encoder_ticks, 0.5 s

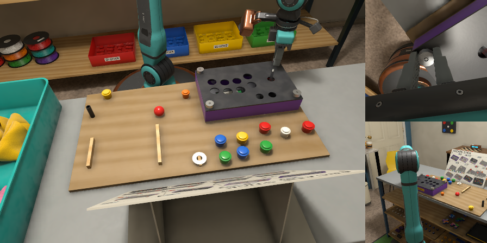R joints -29 -1 107 0 74 158, 558 283 86, 0 0 -100, 77 -64 0, 22. Camera 1073 -307 610, -61 25 -75, 45 89 -6
1719,2032,3268,2052,2891,3851,22

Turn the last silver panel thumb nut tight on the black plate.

1721,2032,3267,2053,2892,3143,32
